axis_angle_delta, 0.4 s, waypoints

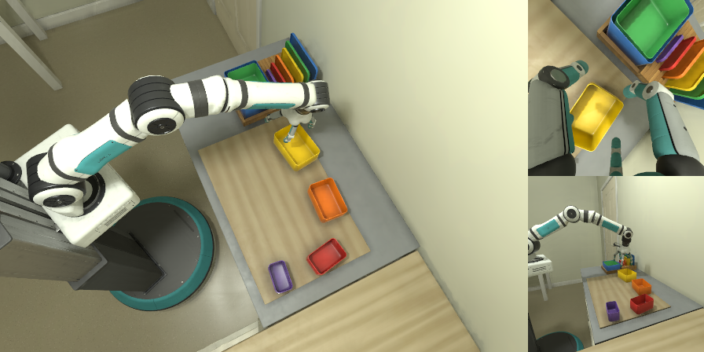R 704 -214 163, 10 37 -92, 88 -47 -10, 141, tips 0 -74 147, 29 -9 147, 44 61 147, -50 70 147, -80 -26 147. Base. Camera 226 -547 1104, 26 23 -94, 71 -71 2

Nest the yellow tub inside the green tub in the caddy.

position: -0.4 -2.0 -1.6; rotation: 0.93 0.32 0.17 2.9; gripper: 14.1; thumb: 0.0 0.0 0.0; index: 0.0 0.0 0.0; middle: 0.0 -0.1 0.0; ring: -0.1 0.0 0.0; little: 0.0 -0.1 0.0
base: 0.0 0.0 0.0
